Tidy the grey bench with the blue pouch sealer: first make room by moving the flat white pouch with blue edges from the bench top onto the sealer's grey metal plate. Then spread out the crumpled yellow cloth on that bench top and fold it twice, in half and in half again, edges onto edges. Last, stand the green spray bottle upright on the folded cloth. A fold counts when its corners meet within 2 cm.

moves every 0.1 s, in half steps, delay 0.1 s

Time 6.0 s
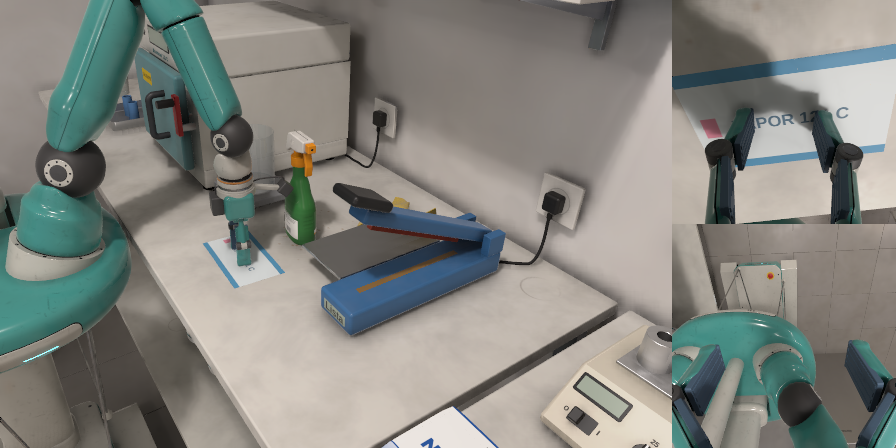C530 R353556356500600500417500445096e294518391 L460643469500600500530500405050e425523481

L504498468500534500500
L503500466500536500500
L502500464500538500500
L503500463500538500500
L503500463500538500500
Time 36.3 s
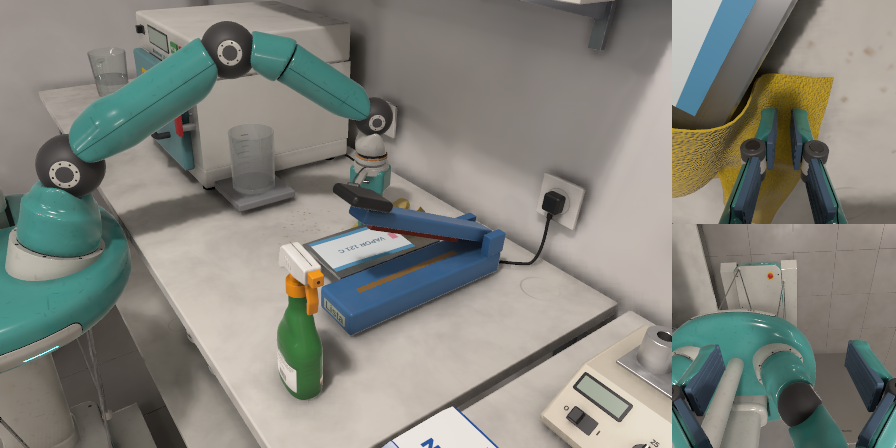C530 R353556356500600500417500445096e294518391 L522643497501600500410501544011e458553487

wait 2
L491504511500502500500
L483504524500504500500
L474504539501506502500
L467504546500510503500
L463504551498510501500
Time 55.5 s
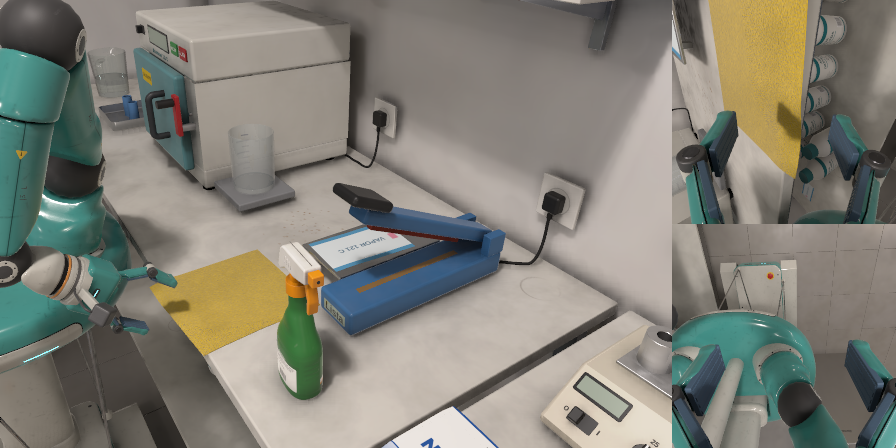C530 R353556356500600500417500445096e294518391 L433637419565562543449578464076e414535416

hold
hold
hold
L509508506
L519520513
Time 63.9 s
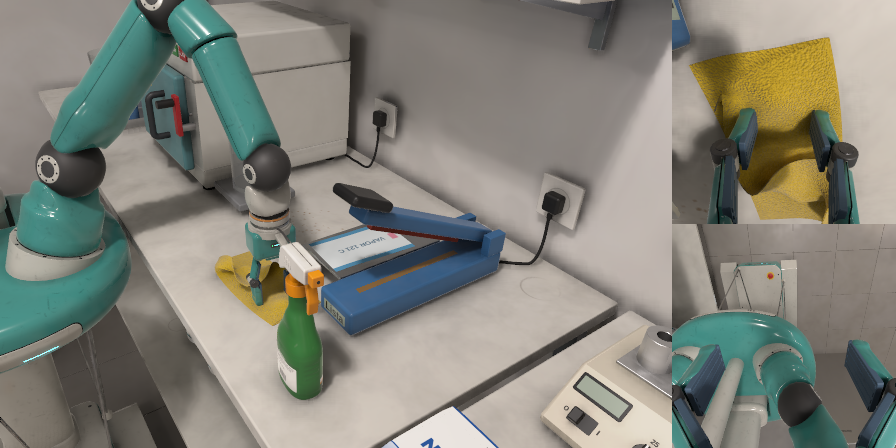C530 R353556356500600500417500445096e294518391 L478643438501600500412501452045e441531469

L484502499500466503500
L483502497500464503500
L482502498500464503500
L480502497498462501500
L480502497500462500500
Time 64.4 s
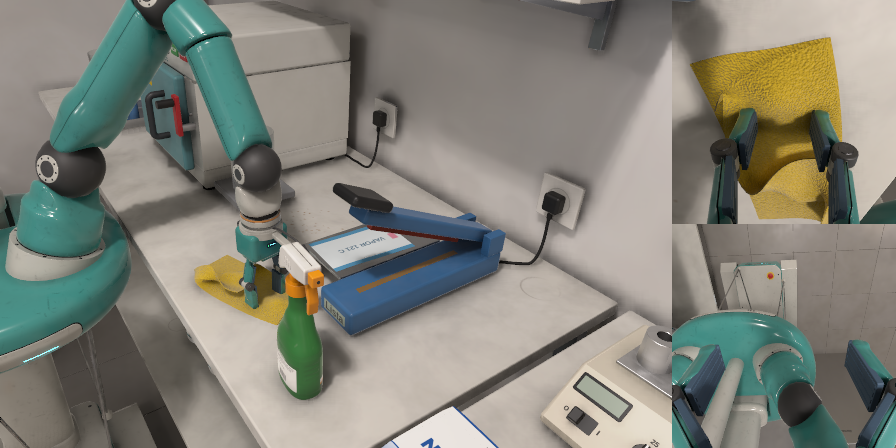C530 R353556356500600500417500445096e294518391 L474643437501600500432501427045e439530469

L483502497501462502500
L483502497500462503500
L482502496498464501500
L482502496498464501500
L479502495498462501500
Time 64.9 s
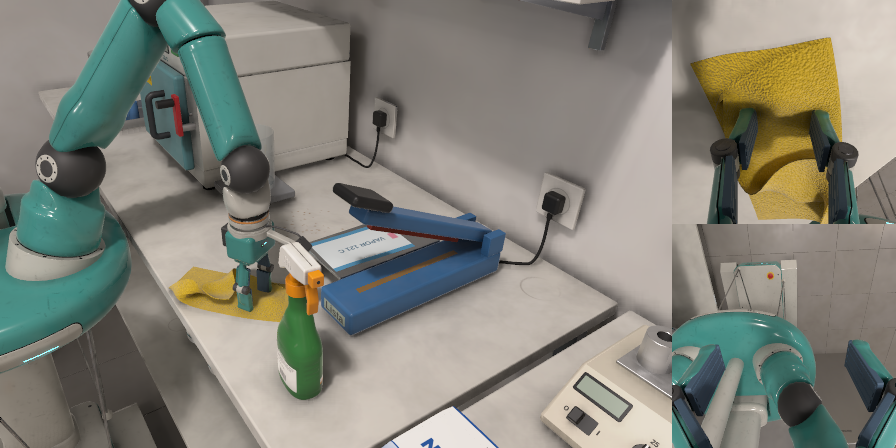C530 R353556356500600500417500445096e294518391 L470643436501600500460501408044e438529469

L473502493498462501500
L466502490500462503500
L465502488500462503500
L463502487498462501500
L463502487498462501500
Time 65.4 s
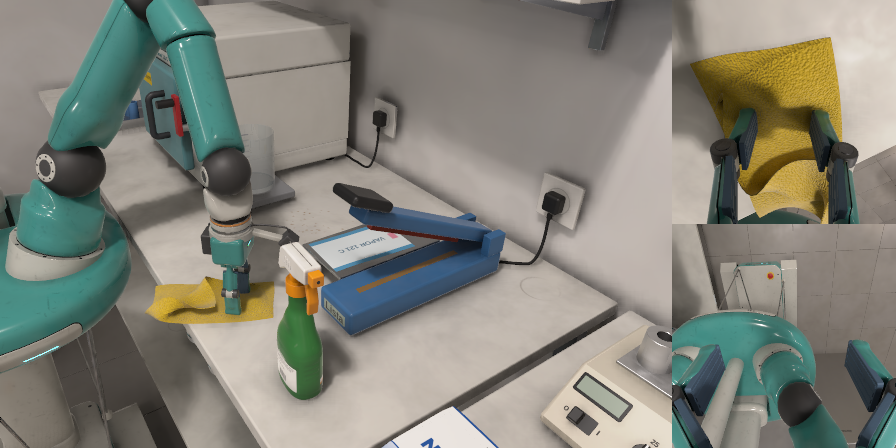C530 R353556356500600500417500445096e294518391 L461643433501600501498501400044e435527468

L463502487498464501500
L465502486498464501500
L465502486500462500500
L466502487500464500500
L469502488498468501500
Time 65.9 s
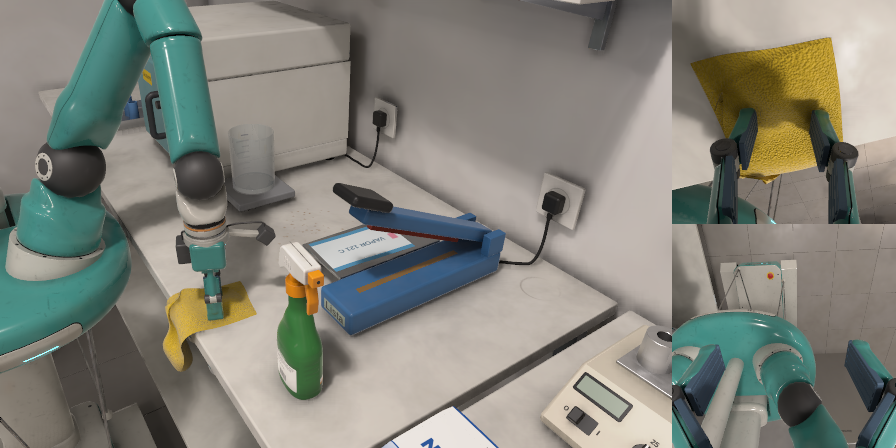C530 R353556356500600500417500445096e294518391 L452643430501600501530501405044e433526467

L477502492498476501500
L487502495498484501500
L504502505498490501500
L519502516
L536502526
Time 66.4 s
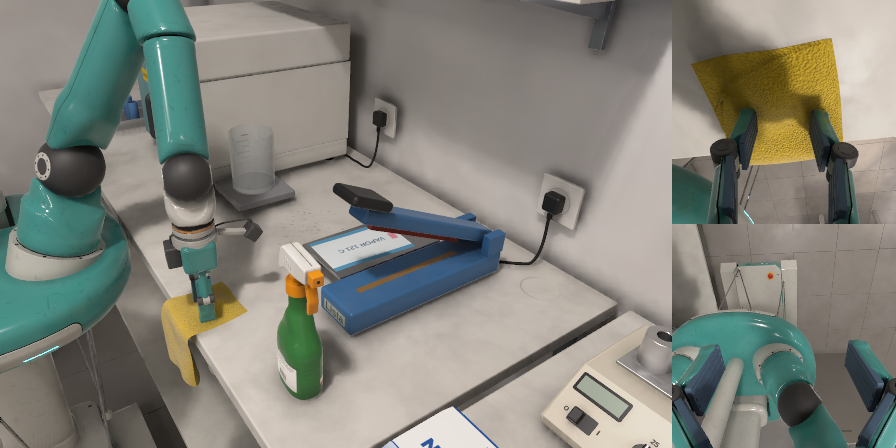C530 R353556356500600500417500445096e294518391 L452643431500600501540501408044e433526467

L547502535
L552502539
L552502539
L551502537
L550502535
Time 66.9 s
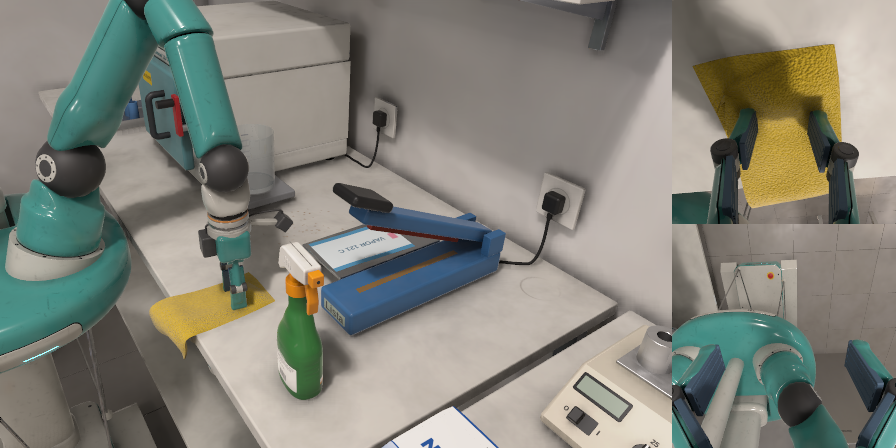C530 R353556356500600500417500445096e294518391 L466643440499600500540500408044e435527471

L542502531
L533502525
L519502513
L507502507
hold
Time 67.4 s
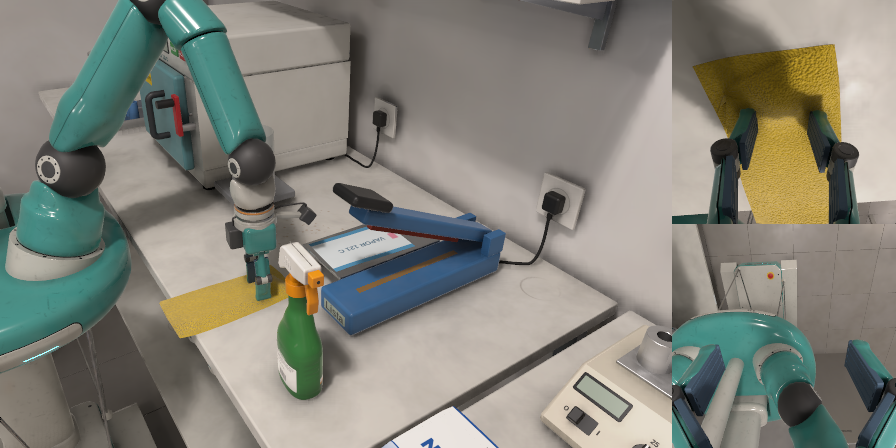C530 R353556356500600500417500445096e294518391 L472643443500600500540500408044e437528472

L501502502
hold
hold
hold
L497486500500500500506
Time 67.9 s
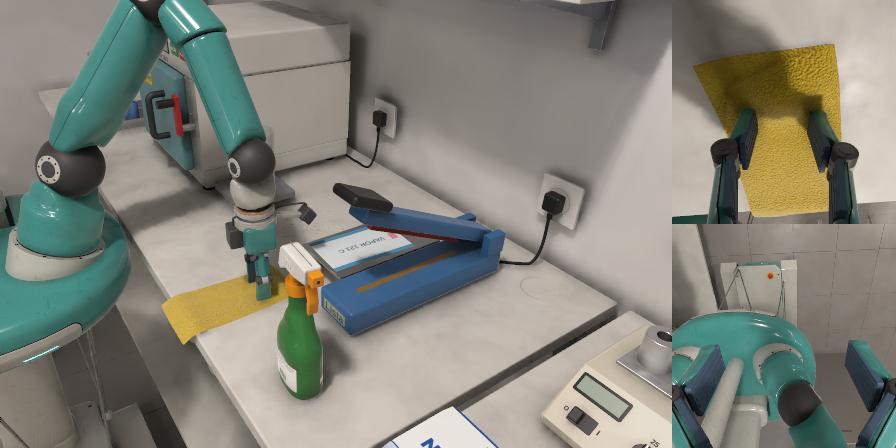C530 R353556356500600500417500445096e294518391 L472643443500600500540500408044e437528472

L490472493500498500504
L468472479500488500500
L444478464500476500500
L429486450500468500497
L424494446500466500500
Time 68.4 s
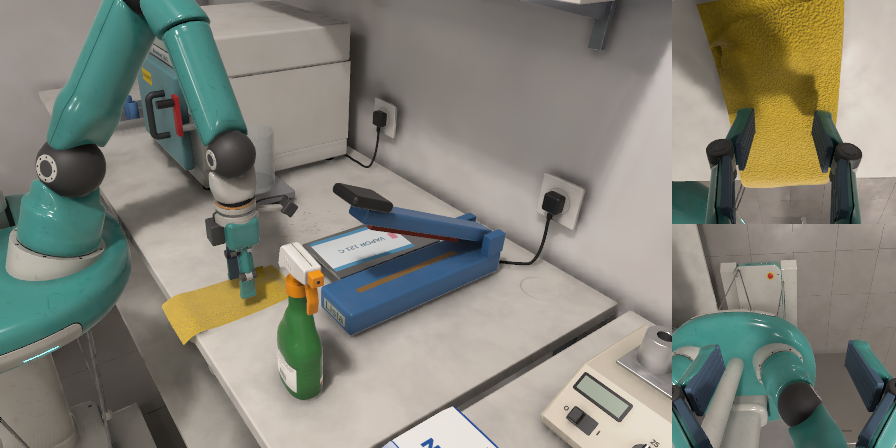C530 R353556356500600500417500445096e294518391 L461638436500600501554501416045e431525472

L441506459500474500500
L463518475498484501500
L482526488498492501500
L494526495
L499516498
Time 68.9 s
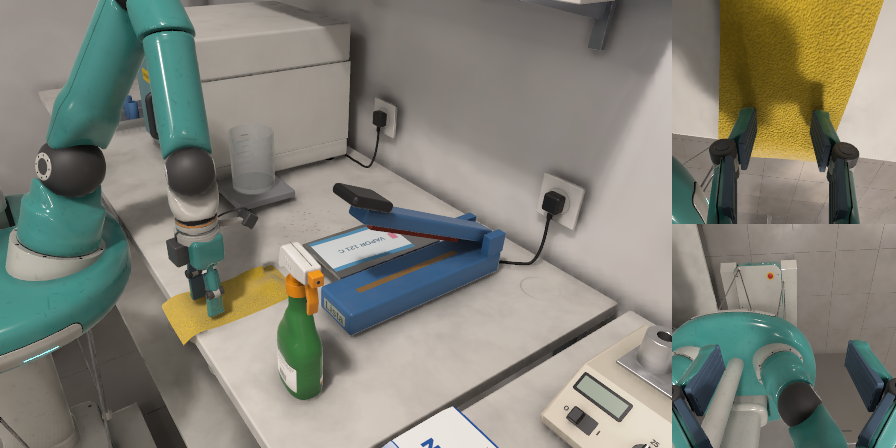C530 R353556356500600500417500445096e294518391 L451643430500600501565501424045e433526467

hold
L501502502500500500497
L501502502500500500509
hold
hold
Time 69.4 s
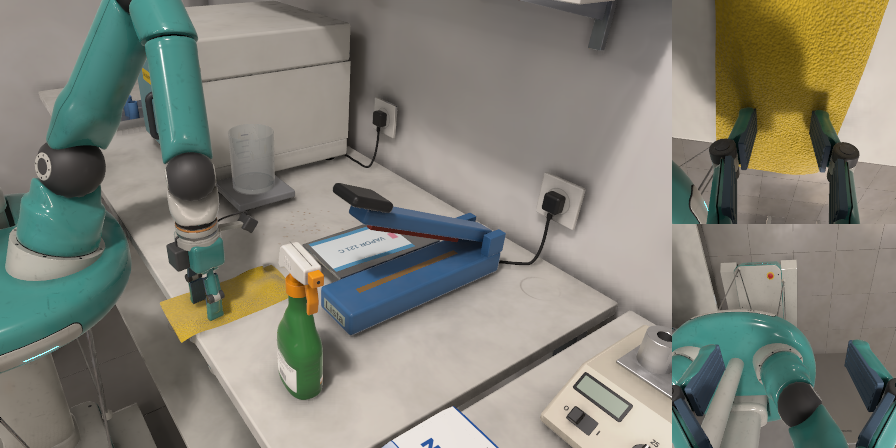C530 R353556356500600500417500445096e294518391 L451643430500600501565501424044e433526467

hold
hold
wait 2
L501502502499506498500
L502502503499514498500
L504502505500522500500
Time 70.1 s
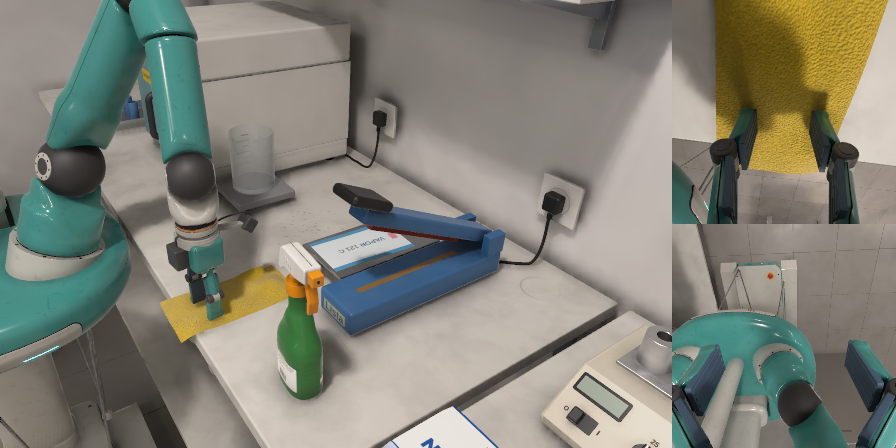C530 R353556356500600500417500445096e294518391 L451643430500600501563500422045e433526467

L505502504500530500500
L506502505498536501500
L505502506498538501500
L506502508500538500500
L505502506499538498500
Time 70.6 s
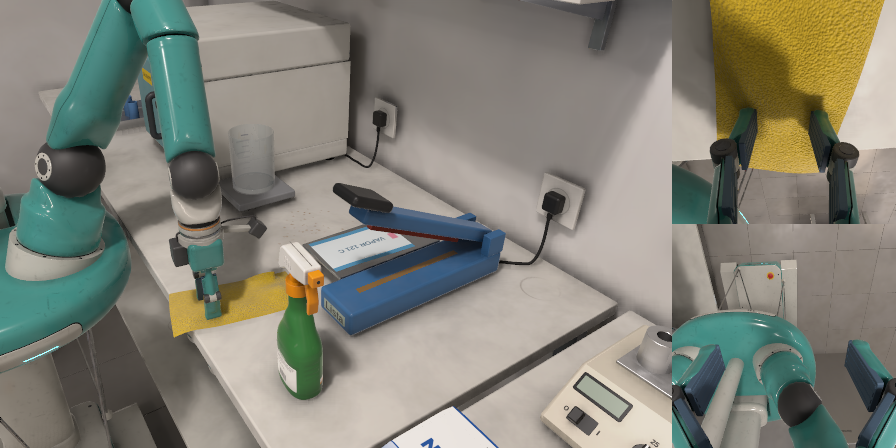C530 R353556356500600500417500445096e294518391 L452643431500600500535501406045e433526467

L505502506499540498500
L505502506500540500500
L507502507500540500500
L507502507500540500500
L505502506500538500500
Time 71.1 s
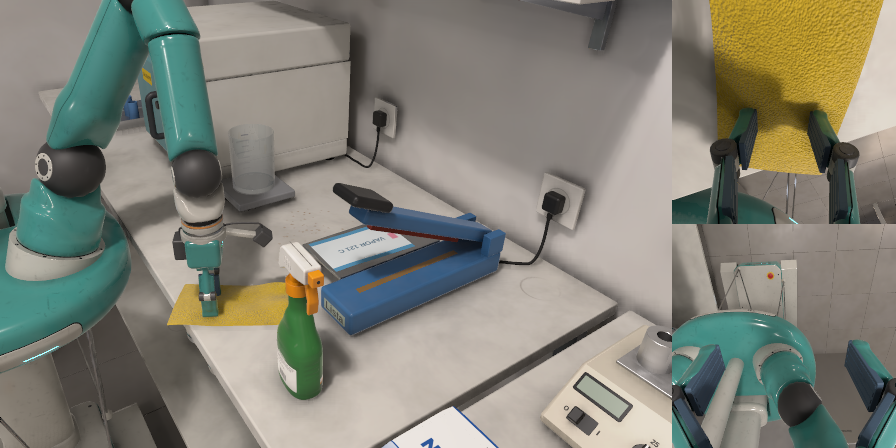C530 R353556356500600500417500445096e294518391 L453643433500600500499500400044e433526468

L505502506500538500500
L505502506500540500500
L505502506500540500500
L505502506500540500500
L505502506500540500500
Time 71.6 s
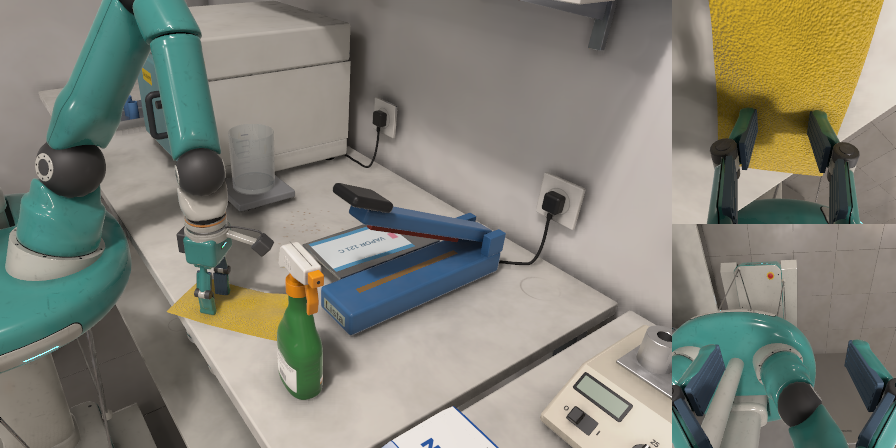C530 R353556356500600500417500445096e294518391 L454643434500600500468500405044e433526469

L505502506500538500500
L504502505500538500500
L504502505500540500500
L502502503500540500500
L502502503501540502500
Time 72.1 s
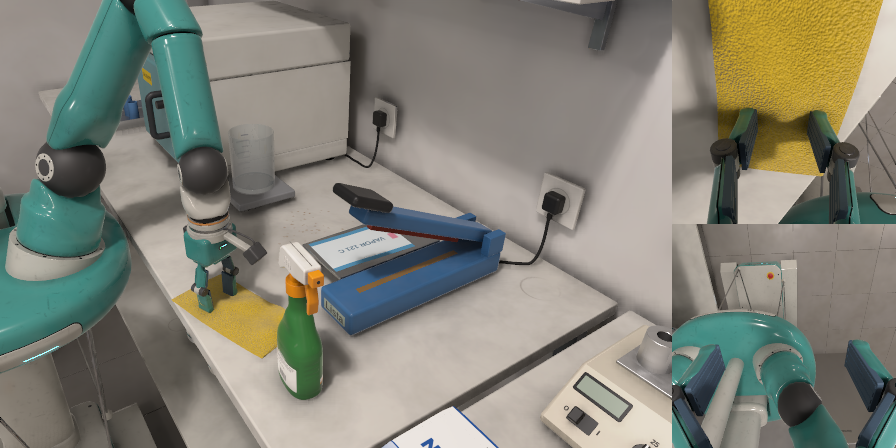C530 R353556356500600500417500445096e294518391 L455643435501600500434500424044e433526470

L501502502501536502500
L501502502500522500500
L500502500500510500500
hold
hold
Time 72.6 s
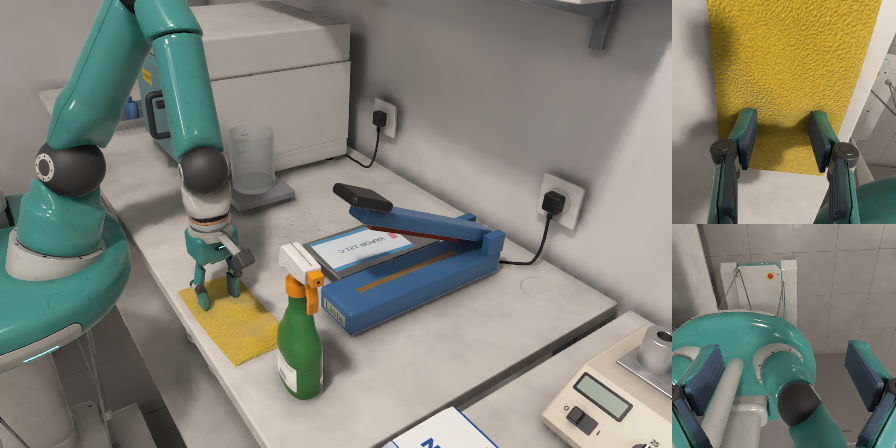C530 R353556356500600500417500445096e294518391 L455643435501600500422501437045e433526469

hold
L500502500498516501500
L500502500498532501500
L497502500500538500500
L496502498500540500500
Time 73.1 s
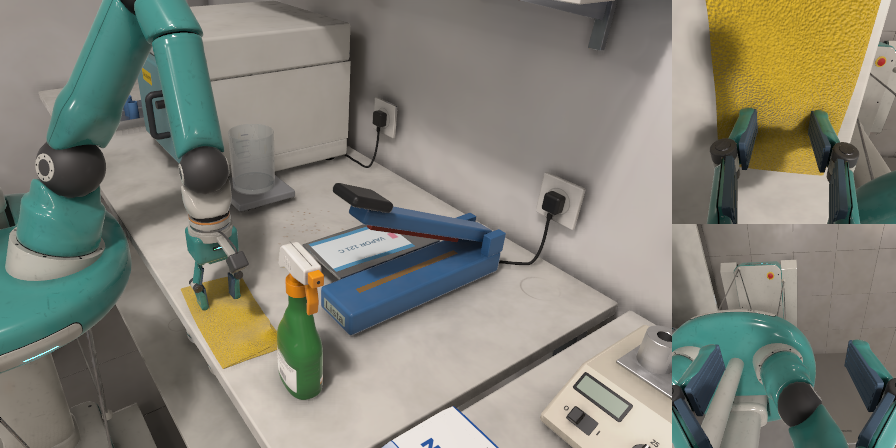C530 R353556356500600500417500445096e294518391 L455643435501600500411501455045e433526470

L496502495500540500500
L495502494500540503500
L494502495500540503500
L494502495500538500500
L493502493500538500500
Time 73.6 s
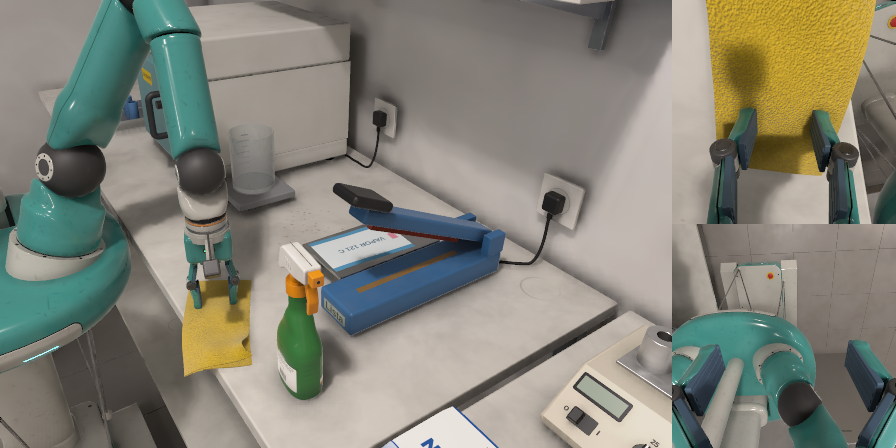C530 R353556356500600500417500445096e294518391 L454643434501600500401501485045e432525469

L493502493500540503500
L494502495500540503500
L494502495500540500500
L494502495500540500500
L494502495500538503500
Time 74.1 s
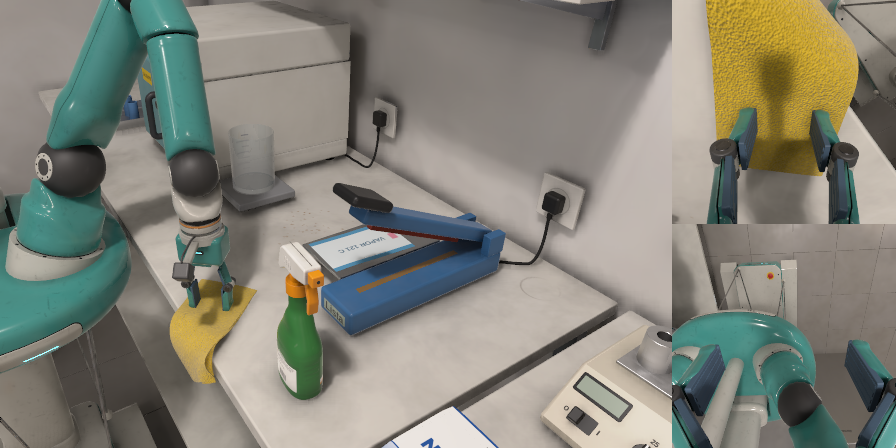C530 R353556356500600500417500445096e294518391 L452643432501600500402501521045e432525468

L494502495500538503500
L492502496501540502500
L491502494501540502500
L491502494501540502500
L494502495501540502500
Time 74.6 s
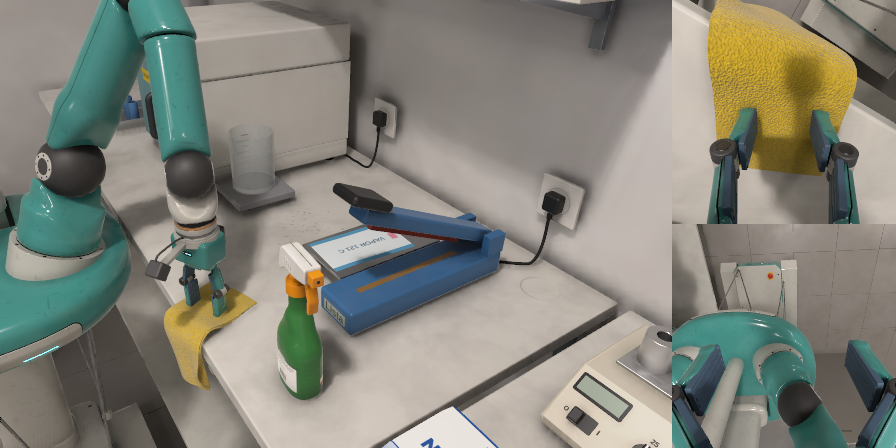C530 R353556356500600500417500445096e294518391 L451643430501600500416501554045e432525467

L494502495501538502500
L494502495500536500500
L495502496500534500500
L496502498501526502500
L496502498501518502500
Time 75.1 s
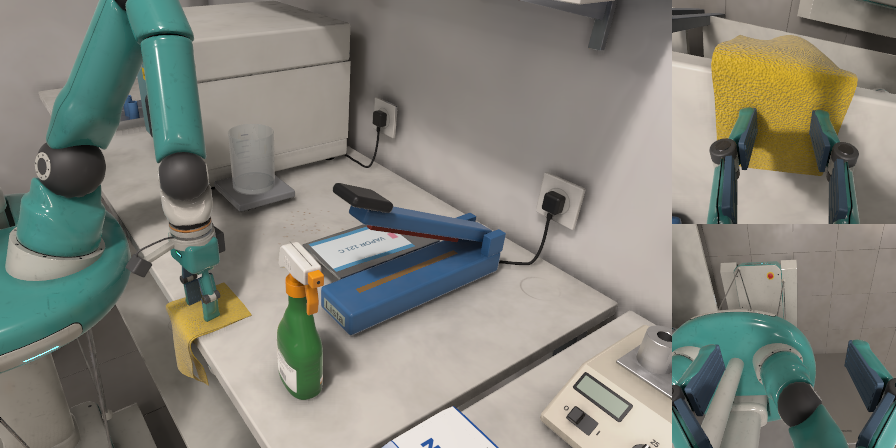C530 R353556356500600500417500445096e294518391 L449643429501600499436501577045e432525467

L497502500501510502500
hold
hold
hold
hold
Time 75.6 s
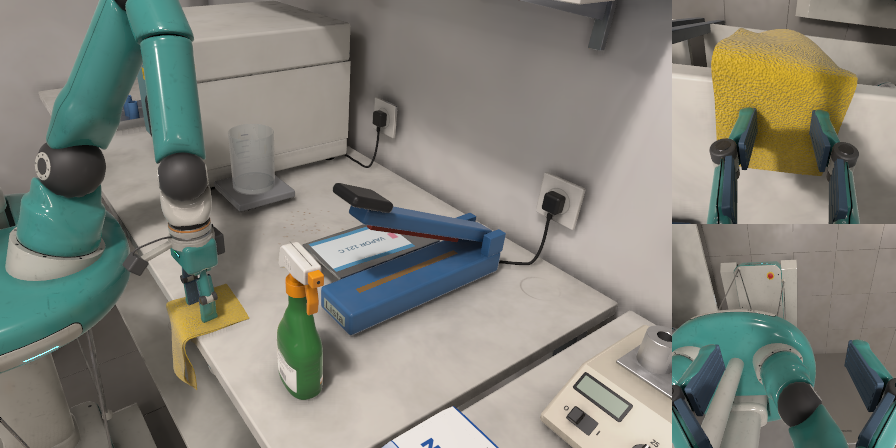C530 R353556356500600500417500445096e294518391 L449643429501600499439501579045e432525466

hold
hold
hold
hold
hold
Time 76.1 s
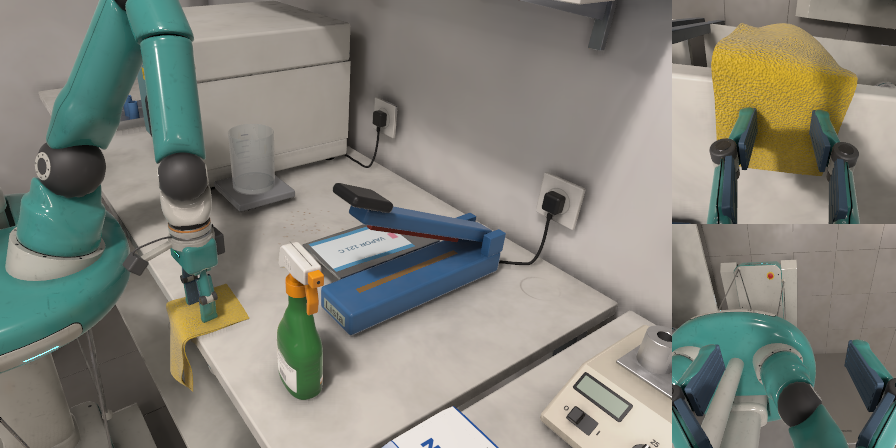C530 R353556356500600500417500445096e294518391 L449643429501600499439501579045e432525466

hold
L511502509
L524502520
L539502531
L548502537
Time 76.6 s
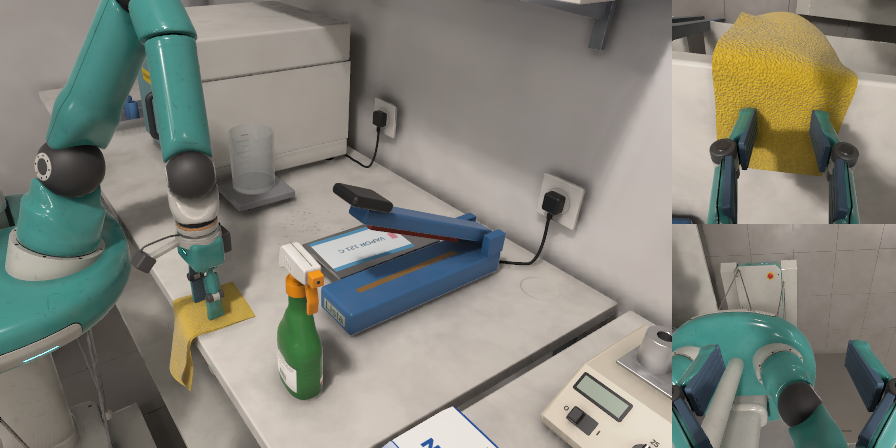C530 R353556356500600500417500445096e294518391 L454643432500600499439501579045e433526468

L552502539
L552502539
L554502540
L552502539
L545502532
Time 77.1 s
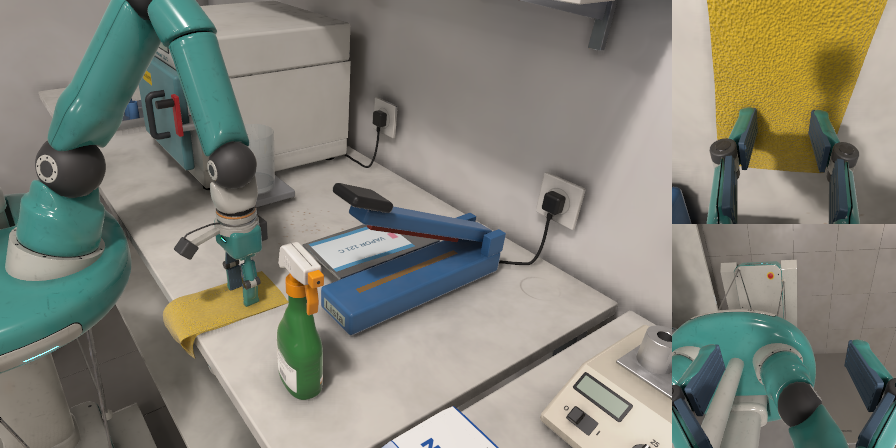C530 R353556356500600500417500445096e294518391 L468643441500600499439501579045e436528472

L533502525
L519502516
hold
hold
hold
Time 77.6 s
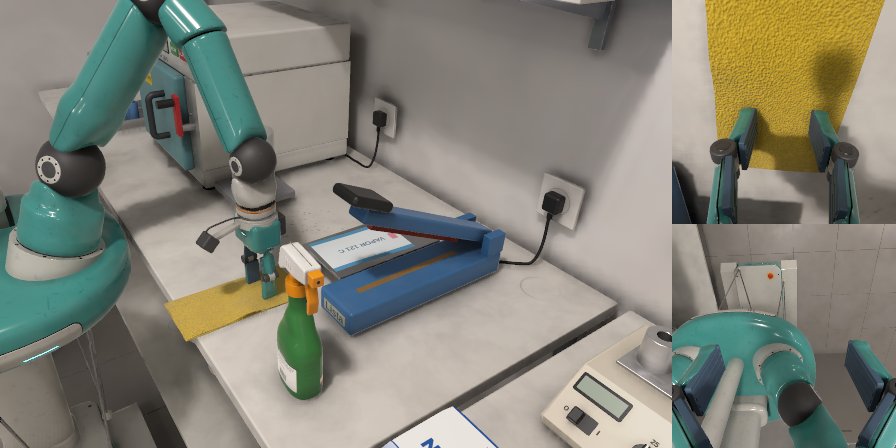C530 R353556356500600500417500445096e294518391 L472643444501600500439501579045e437528472

hold
L497486500501496502504
L492472496500488500508
L489468491502480496500
L485470489506474491512
L481478487506468488500
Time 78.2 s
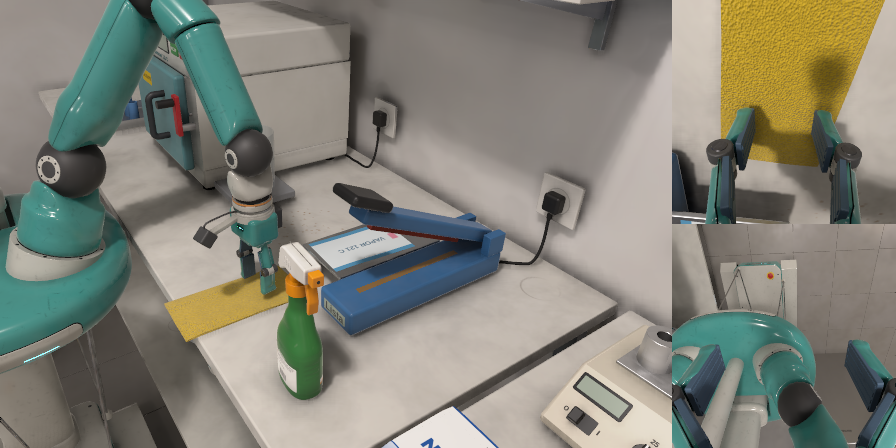C530 R353556356500600500417500445096e294518391 L470638443502600501431501572056e432525473

L478486484508466487503
L477488482507466485500
L477488482506466484504
L476488483504466482500
L476490483504466482504
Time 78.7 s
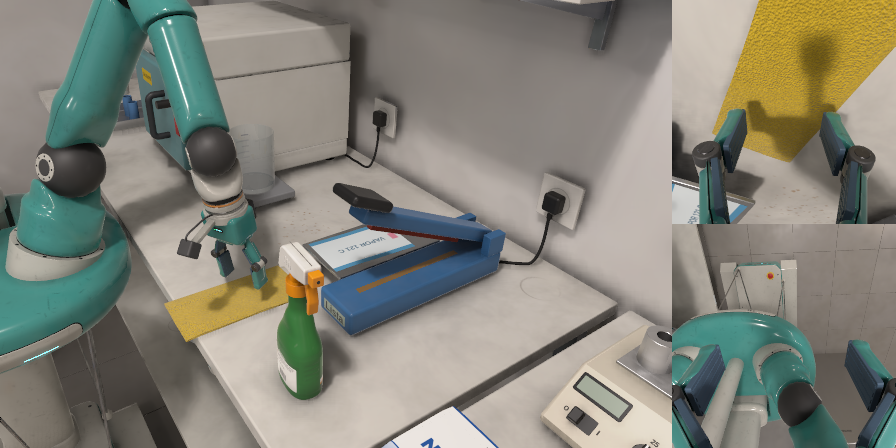C530 R353556356500600500417500445096e294518391 L464634438517598510411510545065e427523472

L476490483503466483500
L476492480502466482503
L476494480502466482500
L476494483500466480503
L474494481499468478500
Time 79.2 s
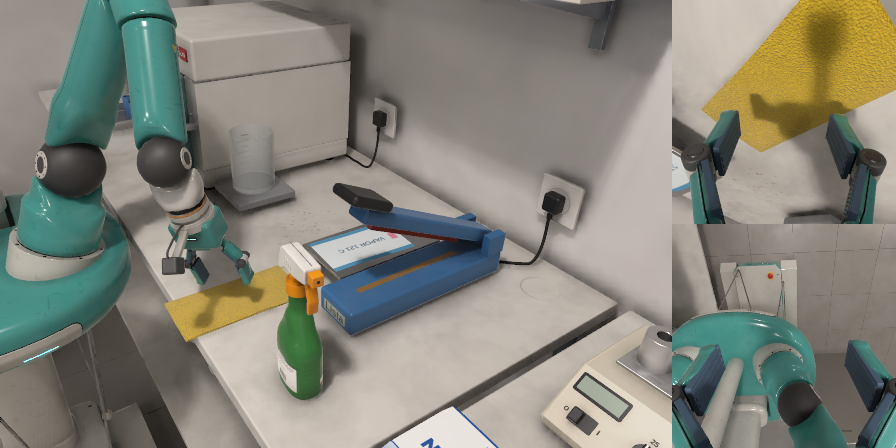C530 R353556356500600500417500445096e294518391 L457632433529594519405526516075e427523466

L473496480499470478500
L472500478501472477500
L469502478501472474500
L468502476502474472500
L465504476502474472500
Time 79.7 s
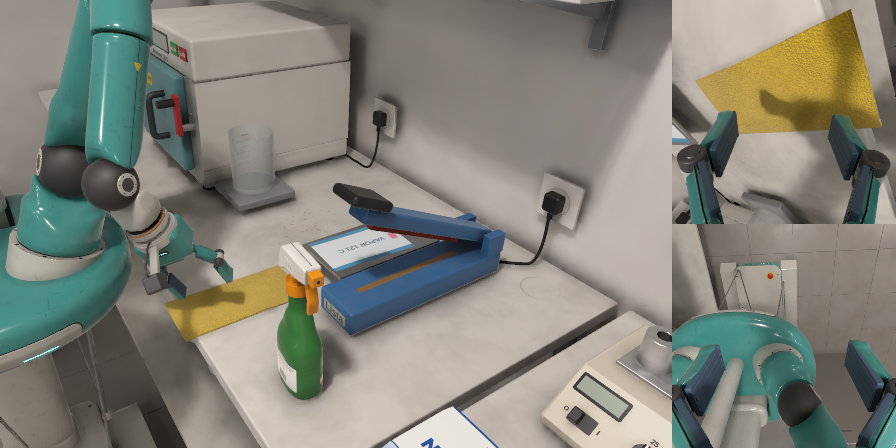C530 R353556356500600500417500445096e294518391 L450633428543586528411546495075e427524451

L465508476499476471500
L467508475499476471500
L468508476498476470500
L468508476496478471500
L469508478496480471500
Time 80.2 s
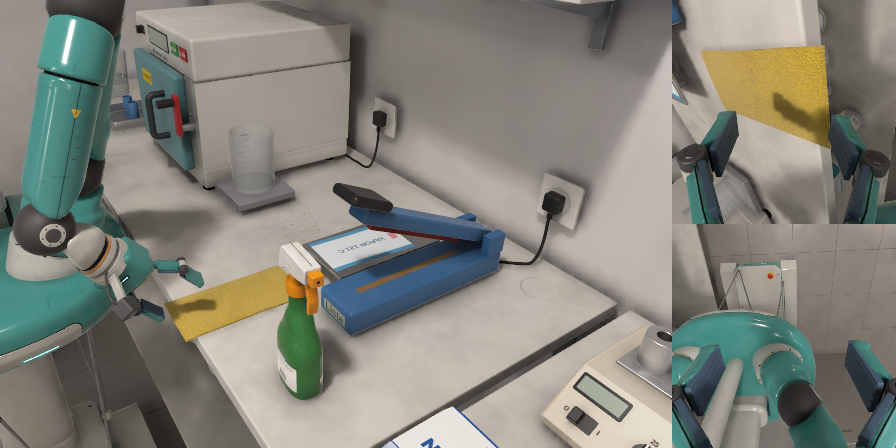C530 R353556356500600500417500445096e294518391 L440635420559571539433570474075e421530428

L472506481496482474500
L478504484498488480500
L485502489498492487500
L492500496498496494500
hold
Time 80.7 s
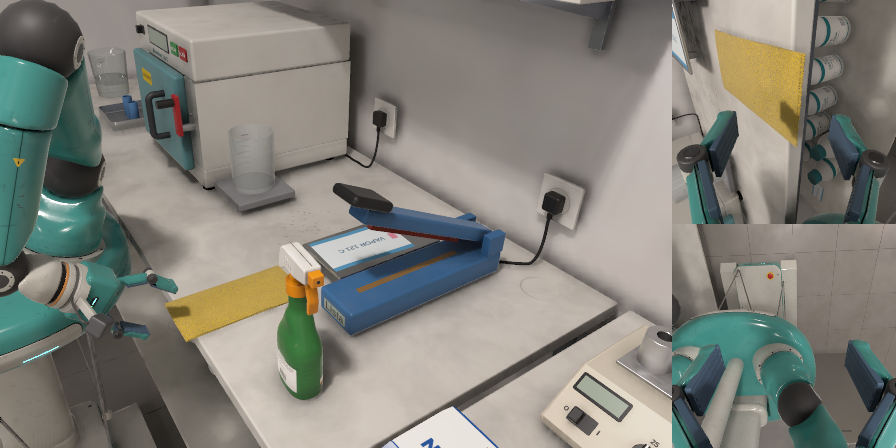C530 R353556356500600500417500445096e294518391 L434637417566561544449579466075e415536416

L500498500500500500500
hold
L501500502
L509508509
L519518516
L528528522
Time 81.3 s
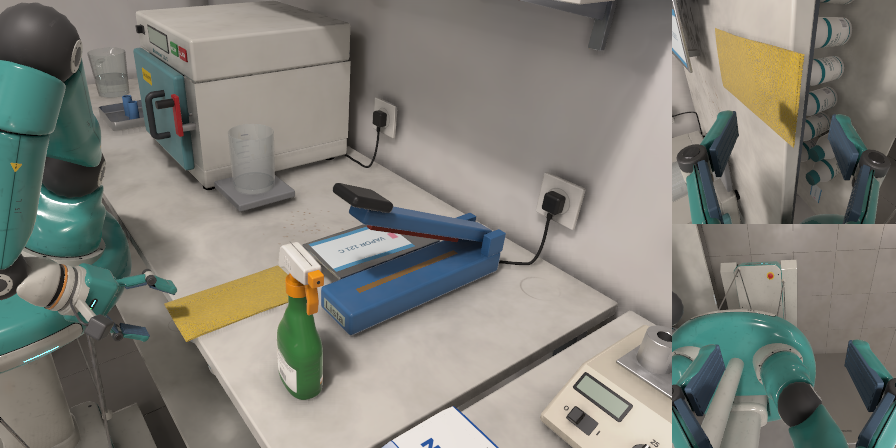C530 R353556356500600500417500445096e294518391 L436639418566561544449579466075e417537415

L532532524
L528530522
L522522516500500500477
hold
L497496500500500500460
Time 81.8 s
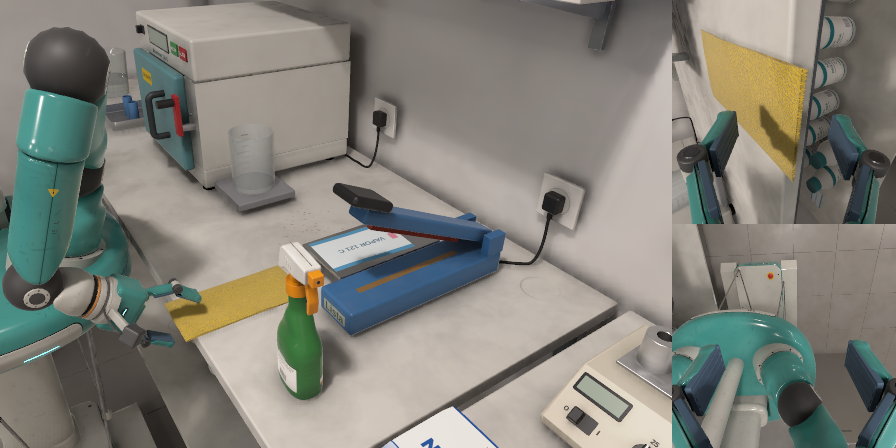C530 R353556356500600500417500445096e294518391 L443646423566561544449579466074e425543413

L492490496500500500460
L491488494500500500460
L492488496500500500464
L495488496500500500469
L496492498
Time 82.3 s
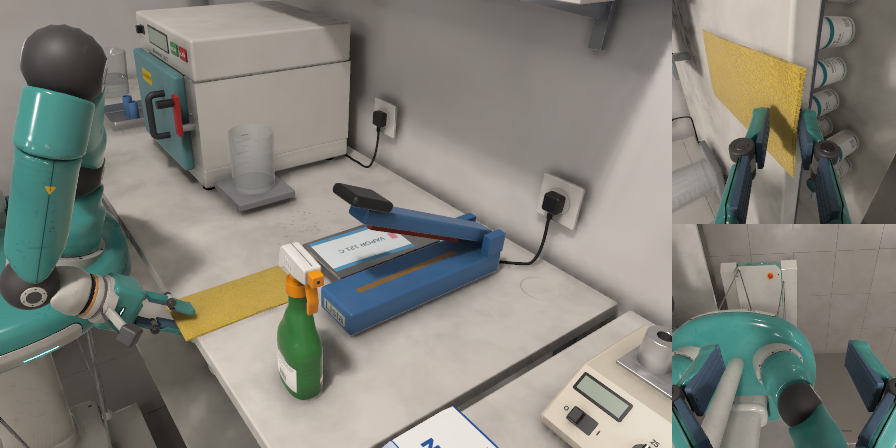C530 R353556356500600500417500445096e294518391 L441644422566561544449579466010e422541414

L497494500
hold
L500498500
hold
hold
L502492503495500504500
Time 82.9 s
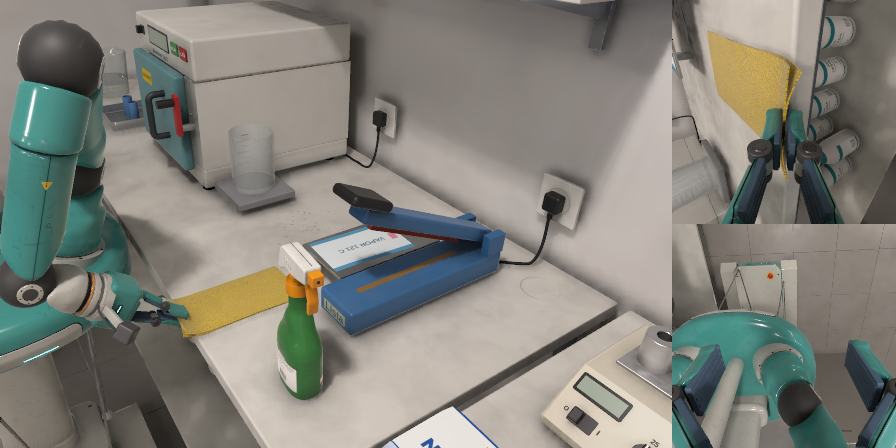C530 R353556356500600500417500445096e294518391 L441643421566561544449579466003e422540414

L505484504493500510500
L507476507487500517500
L509468509484500522500
L513464511481500528500
L517462513481500531500
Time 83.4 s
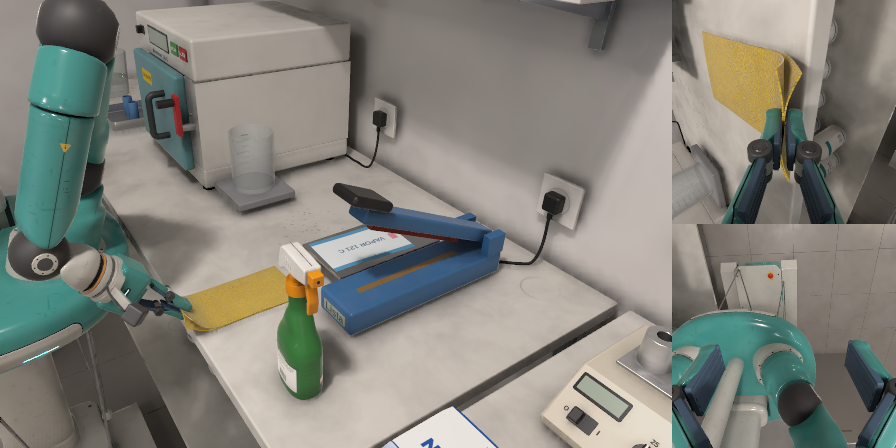C530 R353556356500600500417500445096e294518391 L443638423556574537438567459002e425529434

L523462518479500530500
L528460522479500530500
L532462524479500530500
L536464526479500530500
L537472528479500530500
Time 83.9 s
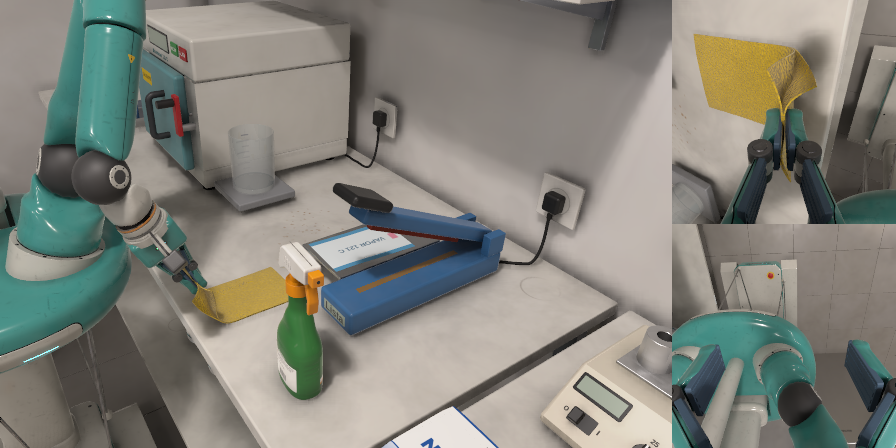C530 R353556356500600500417500445096e294518391 L451627429529594519422535448002e424521467

L539478526479500530500
L539486526479500530500
L539492526479502530500
L539496526479502530500
L540500528479502530500
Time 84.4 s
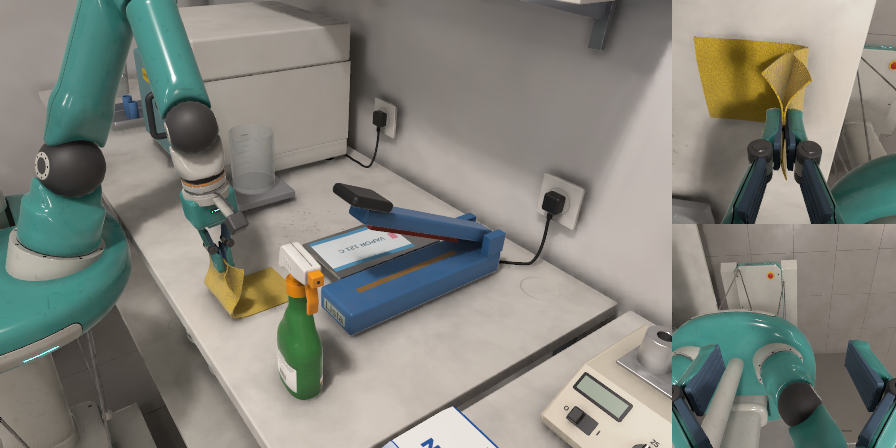C530 R353556356500600500417500445096e294518391 L461624435503600502417504444002e423521476

L542508531480502527500
L545514532480500527500
L546524533481500526500
L550532535483502524500
L547536535483502524500
